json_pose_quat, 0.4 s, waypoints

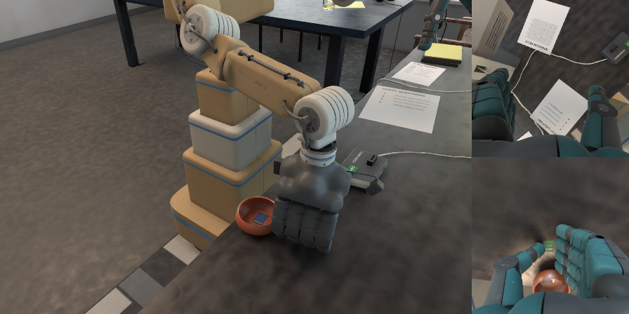R 591 -474 27, 0 -2 -100, 21 -98 2, 21, tips 0 -25 180, 43 22 184, 14 22 184, -14 22 184, -43 22 184. L 679 128 283, 37 -19 -91, -69 -71 -13, 156, tips 0 97 180, 43 -93 183, 14 -93 183, -14 -93 183, -43 -93 183. Camera 784 -920 557, -52 62 -59, 78 62 -4
{"right": {"position": [0.591, -0.474, 0.027], "rotation": [0.012, 0.994, 0.108, 0.000], "gripper": 0.021, "thumb": [0.000, -0.025, 0.180], "index": [0.043, 0.022, 0.184], "middle": [0.014, 0.022, 0.184], "ring": [-0.014, 0.022, 0.184], "little": [-0.043, 0.022, 0.184]}, "left": {"position": [0.679, 0.128, 0.283], "rotation": [0.015, 0.901, -0.378, 0.210], "gripper": 0.156, "thumb": [0.000, 0.097, 0.180], "index": [0.043, -0.093, 0.183], "middle": [0.014, -0.093, 0.183], "ring": [-0.014, -0.093, 0.183], "little": [-0.043, -0.093, 0.183]}}

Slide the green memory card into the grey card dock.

{"right": {"position": [0.591, -0.474, 0.025], "rotation": [0.013, 0.994, 0.107, 0.000], "gripper": 0.011, "thumb": [0.000, -0.021, 0.181], "index": [0.043, 0.016, 0.184], "middle": [0.014, 0.016, 0.184], "ring": [-0.014, 0.016, 0.184], "little": [-0.043, 0.016, 0.184]}}
